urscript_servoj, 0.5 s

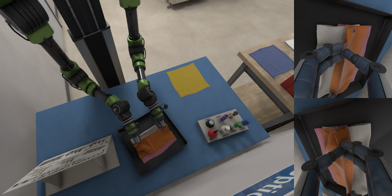R joints -23 1 94 -41 -37 -133, 600 -71 879, 46 0 -89, -89 6 -45, 0, tips 0 -6 144, 12 6 146, -12 7 145. L joints -21 -1 96 -39 -37 -135, 599 94 879, 45 1 -89, 89 8 45, 0, tips 0 8 143, 12 -8 145, -12 -7 145. Torso joints 688. Base. Camera 786 -94 1738, -41 22 -88, 52 85 -3
servoj([-0.4094, 0.0094, 1.6448, -0.7207, -0.6514, -2.3160]) # right
rq_move(255) # right
set_thumb([0.000, -0.006, 0.144]) # right
set_index([0.012, 0.006, 0.146]) # right
set_middle([-0.012, 0.007, 0.145]) # right
servoj([-0.3618, -0.0121, 1.6703, -0.6800, -0.6384, -2.3611]) # left
rq_move(255) # left
set_thumb([0.000, 0.008, 0.143]) # left
set_index([0.012, -0.008, 0.145]) # left
set_middle([-0.012, -0.007, 0.145]) # left
set_torso([0.688])
set_base([0.000, 0.000, 0.0000])

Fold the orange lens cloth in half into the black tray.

servoj([-0.4195, -0.0185, 1.6556, -0.7628, -0.6348, -2.2687]) # right
rq_move(254) # right
set_thumb([0.000, -0.002, 0.142]) # right
set_index([0.012, 0.002, 0.144]) # right
set_middle([-0.012, 0.004, 0.144]) # right
servoj([-0.3700, -0.0424, 1.6805, -0.7275, -0.6138, -2.3068]) # left
set_thumb([0.000, 0.006, 0.142]) # left
set_index([0.012, -0.005, 0.144]) # left
set_middle([-0.012, -0.005, 0.144]) # left
set_base([0.000, 0.000, 0.0001])
